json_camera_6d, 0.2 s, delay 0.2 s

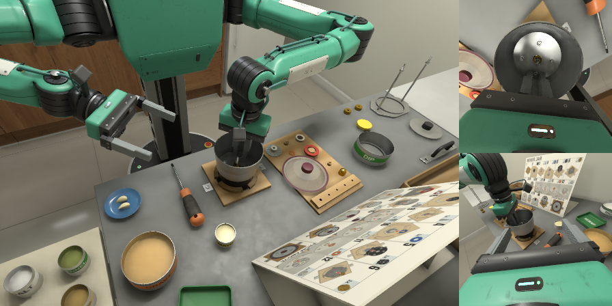R -146 -39 523, 92 38 8, -23 71 -67, 110. L 30 -4 654, -5 67 74, -93 -31 22, 15. Base. Camera 550, 6 -67 -74
{"right": {"position": [-0.146, -0.039, 0.523], "rotation": [0.307, -0.598, -0.740, -0.232, 0.708, -0.668], "gripper": 0.110}, "left": {"position": [0.030, -0.004, 0.654], "rotation": [-0.375, 0.673, -0.638, -0.925, -0.312, 0.216], "gripper": 0.015}, "base": [0.000, 0.000, 0.000]}

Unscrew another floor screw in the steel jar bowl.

{"right": {"position": [-0.147, -0.039, 0.523], "rotation": [0.307, -0.598, -0.740, -0.232, 0.707, -0.668], "gripper": 0.110}, "left": {"position": [0.030, 0.002, 0.663], "rotation": [-0.423, 0.656, -0.625, -0.904, -0.347, 0.249], "gripper": 0.015}, "base": [0.000, 0.000, 0.000]}
